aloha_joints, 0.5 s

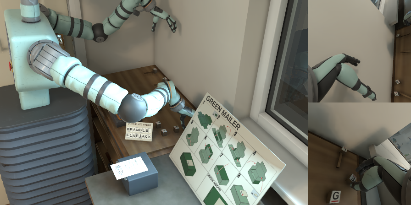R joints 52 58 -65 94 55 -83 115, 545 -308 53, 0 0 -100, 85 -52 0, 30, tips 13 18 105, 20 61 106, 6 60 105. L joints 66 15 -11 90 69 -123 40, 597 75 335, 18 13 -98, -81 58 -7, 81, tips 12 10 103, 20 -89 104, 5 -89 105. Torso joints 276. Base. Camera -42 -1314 933, 33 77 -55, 92 -39 0
[1.155, 0.256, -0.196, 1.567, 1.198, -2.141, 0.693, 1.00, 0.012, 0.010, 0.103, 0.020, -0.089, 0.104, 0.005, -0.089, 0.105, 0.909, 1.011, -1.135, 1.646, 0.961, -1.452, 2.001, 0.37, 0.013, 0.018, 0.105, 0.020, 0.061, 0.106, 0.006, 0.060, 0.105, 0.276, 0.000, 0.000, 0.000]

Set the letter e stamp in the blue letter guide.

[1.155, 0.256, -0.196, 1.567, 1.199, -2.141, 0.693, 1.00, 0.012, 0.010, 0.104, 0.020, -0.089, 0.104, 0.005, -0.090, 0.105, 0.910, 1.008, -1.134, 1.647, 0.963, -1.457, 2.003, 0.37, 0.013, 0.018, 0.105, 0.020, 0.061, 0.106, 0.006, 0.060, 0.105, 0.276, 0.000, 0.000, 0.000]
